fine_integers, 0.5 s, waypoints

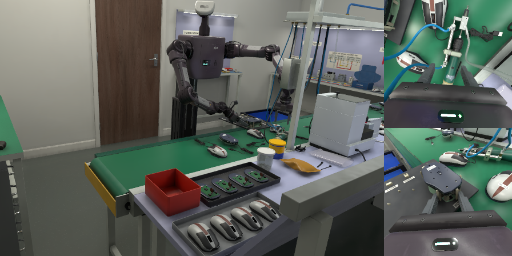R 308 218 28, 54 68 -49, 79 -62 1, 49. L 576 245 117, -4 3 -100, 90 44 -3, 64. Base. Camera 1664 -1310 642, -75 58 -32, 60 80 6
30789,21810,2766,-21491,-10579,-12596,4931,57647,24458,11739,-16328,-26245,-16,6445,0,0,0

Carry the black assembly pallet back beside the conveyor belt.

30818,21772,2694,-21533,-10426,-12449,3957,54724,28459,12969,-8208,-29496,525,6445,-1,-3,-3
